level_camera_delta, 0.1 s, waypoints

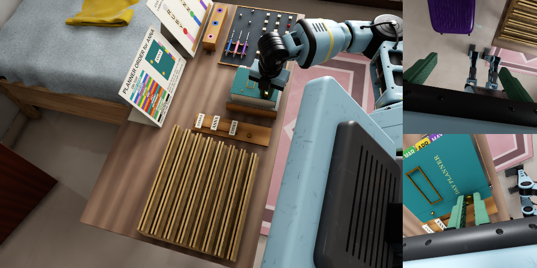R 131 922 592, 0 100 -2, 88 -1 -47, 15. L -34 648 -67, 0 100 0, 28 0 96, 110. Base. Camera 1036, -8 89 44, 100 9 0

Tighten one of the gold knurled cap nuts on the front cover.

R500500500500555499498 L500500500 B500500500
